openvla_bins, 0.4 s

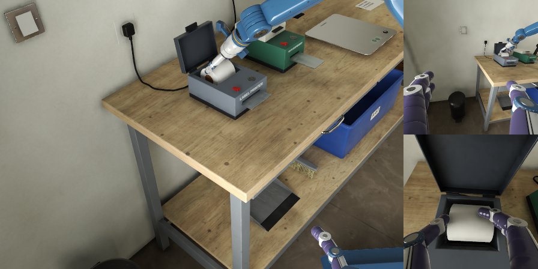R 52 -231 1259, -40 30 87, 63 -60 50, 64, tips 0 -47 145, 12 21 144, -12 47 147. L 131 191 609, -56 -35 75, 81 -40 43, 126, tips 0 75 145, 12 -74 147, -12 -74 147. Camera 1680, -7 -75 -66

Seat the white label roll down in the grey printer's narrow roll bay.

129 137 136 128 128 127 100 128 128 128 128 128 128 128 128 128 128 128 128 128 128 128 255 128 128 128 128 128 128 128 128 128
